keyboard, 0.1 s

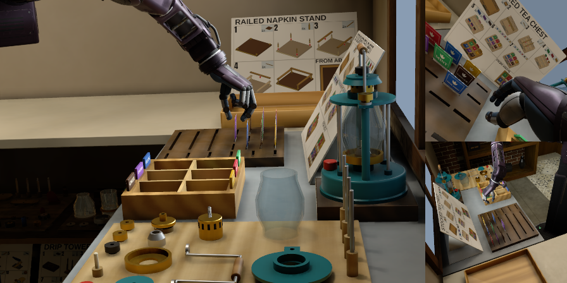R 34 325 1538, -7 100 0, 99 7 -12, 18, tips 13 24 104, 20 54 106, 6 54 105, -9 34 56, -18 33 50. Base. Camera 1263, -1 24 97, 100 6 0

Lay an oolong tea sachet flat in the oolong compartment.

> d6 f1 w19 x1
